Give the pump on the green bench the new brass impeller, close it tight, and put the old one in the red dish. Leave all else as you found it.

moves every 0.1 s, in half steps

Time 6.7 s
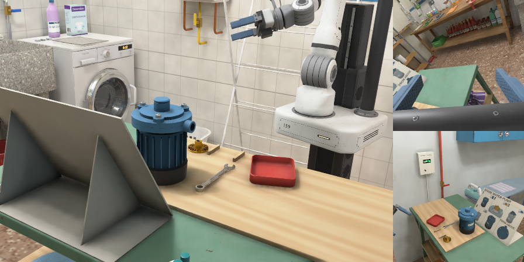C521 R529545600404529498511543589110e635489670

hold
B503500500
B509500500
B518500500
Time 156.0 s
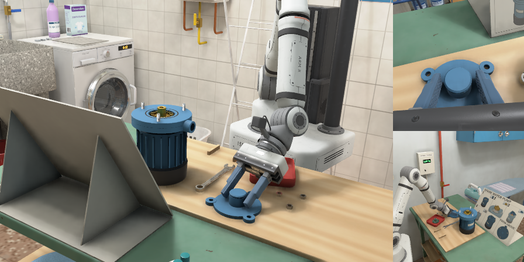C521 R522615453443557440428500569047e562504539

R502500501500500500460
R502500501500500500460
R500500500500500500490
R500500500500500500490
R500486500500500500490
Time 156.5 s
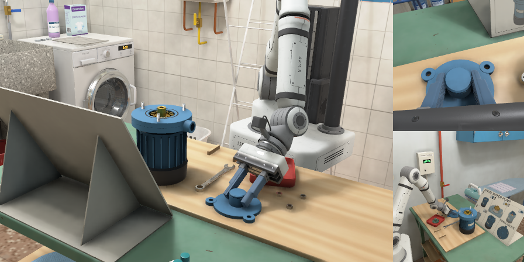C521 R523615453443557440428500569037e562504538

R500464500
R500432500
R502406501
R502390501
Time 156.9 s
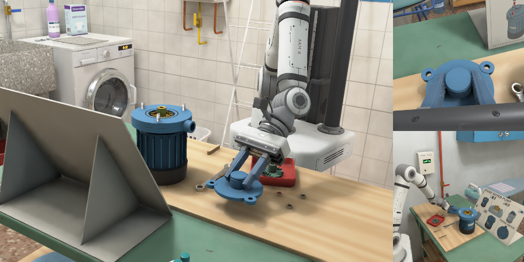C521 R523602453443557441428500569037e562499546

R502384501
R499386502
R495388504
R485392512499504502500
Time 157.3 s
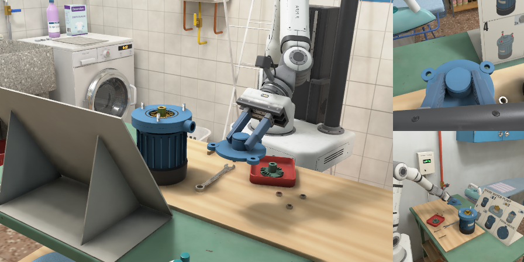C521 R522580453443557441428500569037e564492561

R473394523499506502500
R457408536500510500500
R440424551500514500500
R428446562499518502500
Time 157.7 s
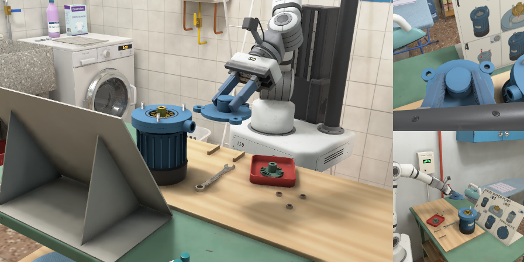C521 R512563461439557446434500575037e564488574

R420464570499520502500
R418480573499522502500
R417490575500522500500
R417496575500522500500
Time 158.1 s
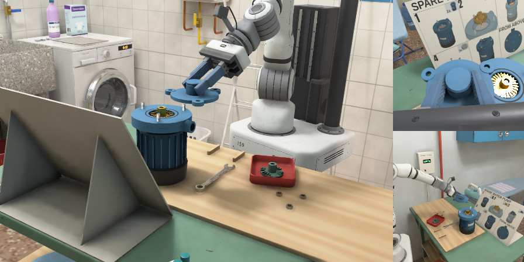C521 R495559476431557455445500584037e563486581

R416500576500522500500
R421508573499522502500
R431520565501520503500
R451532545501514503500
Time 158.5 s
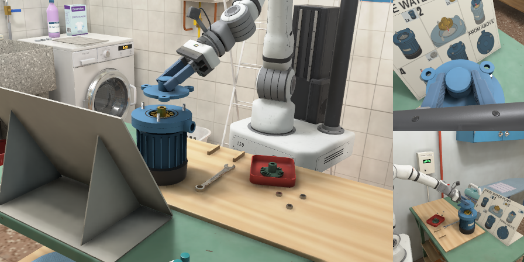C521 R480563489425557465458500591037e561486583

R478542522500508500500
R497534505
R503518499500500500500
hold
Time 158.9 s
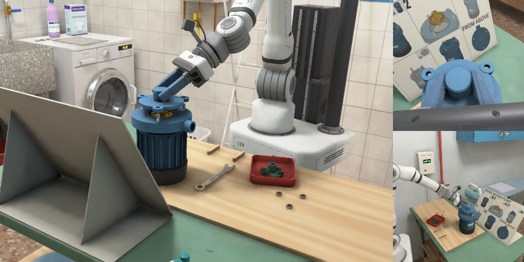C521 R478569490425557467459500591037e559487580

hold
hold
R503504502
R503510502
R503516502
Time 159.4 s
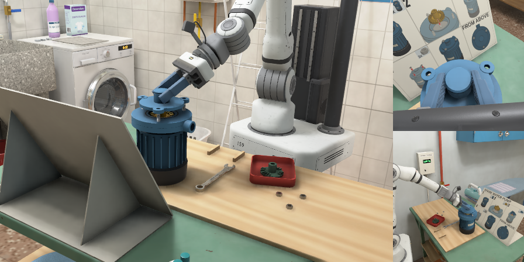C521 R478570491425557467459500591037e559487580

R502516501
R502520501
R502520501
R502512501
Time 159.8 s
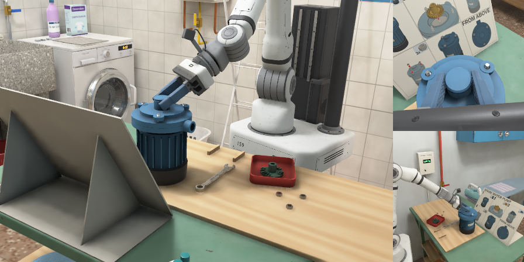C521 R478574491425557467459500591037e558487578

hold
hold
hold
R500502500500500500515
hold
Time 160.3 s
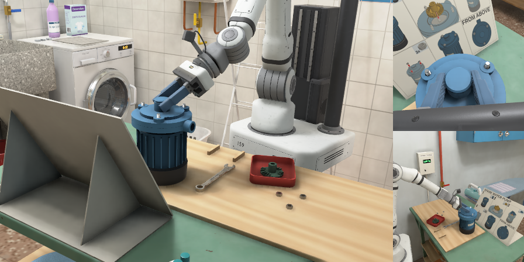C521 R478575491425557467459500591037e558487577

hold
hold
R500488500
R500470500
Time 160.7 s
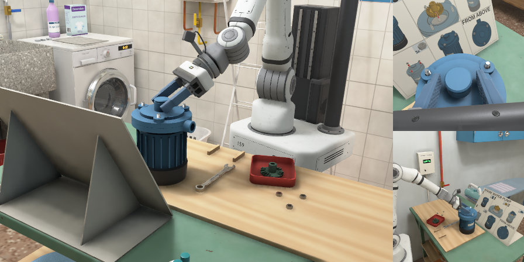C521 R478575491425557467459500591052e558487578

R502446501502502497500
R504428501506504487500
R529438493509498479500
R566468476509490475500
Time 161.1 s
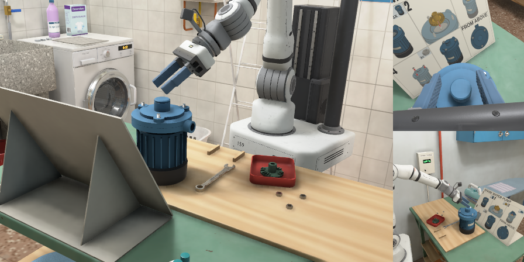C521 R480562490429563469460500592052e561486583

R596504467511486476500
R605524461512484479500
R604538463513482477500
R602544465513482477500
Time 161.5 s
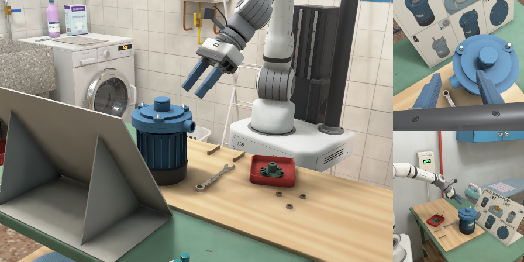C521 R500565484443576468450499587052e563486583

R601546466513482477500
R601548466514482478500
R600548468514482478500
R600548468514484478500
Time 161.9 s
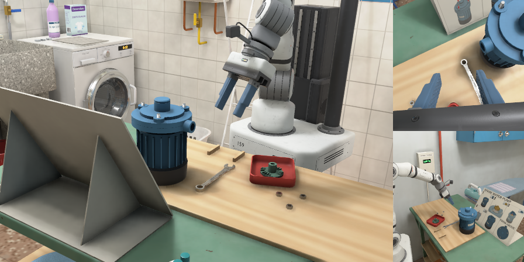C521 R520574477459586470440499580052e564487578

R602548469516484479500
R602548469516482479500
R600552468518482480500
R596552470518484480500
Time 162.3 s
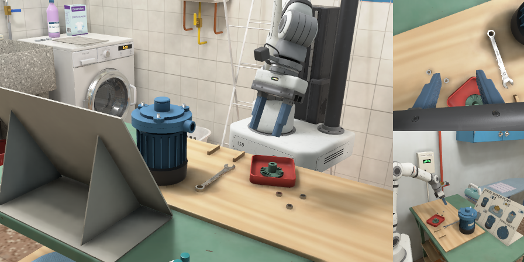C521 R541584471474594476431500572052e565489569

R594558471518484480500
R590564473518486480500
R574574479518490483500
R552584486518494483500
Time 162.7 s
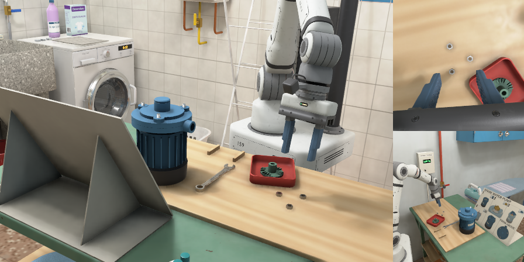C521 R559596466488598487424500565052e567494555

R529582495518500483500
R514568504519504482500
R507542504514504486500
R501518503
